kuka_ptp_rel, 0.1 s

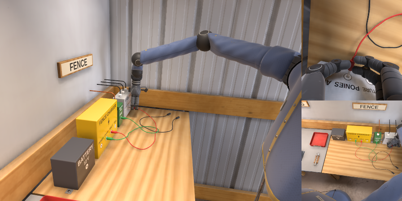R joints 103 37 -126 66 -65 21 3, 950 -443 46, 3 5 -100, -48 88 3, 4, tips 0 -14 159, 15 14 158, -15 11 161. Torso joints 694. Base. Camera 307 709 595, 39 -86 -34, -90 -43 5

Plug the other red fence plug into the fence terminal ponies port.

PTP_REL {A1 -0.04, A2 -0.05, A3 0.00, A4 -0.07, A5 0.02, A6 0.01, A7 -0.01}
GRIP(0.0)
SET_index({index_x 0.0, index_y -1.3, index_z 0.2})
